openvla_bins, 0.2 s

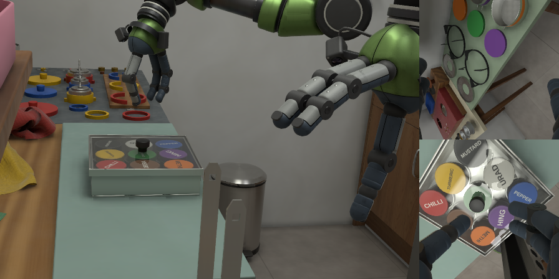R -128 -88 1187, -7 95 30, 54 -22 81, 41, tips 0 -29 145, 12 29 146, -12 29 146. L 109 23 523, -59 78 -21, 52 57 64, 126, tips 0 75 145, 12 -74 147, -12 -74 147. Base. Camera 457, 7 -95 -30

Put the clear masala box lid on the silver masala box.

done
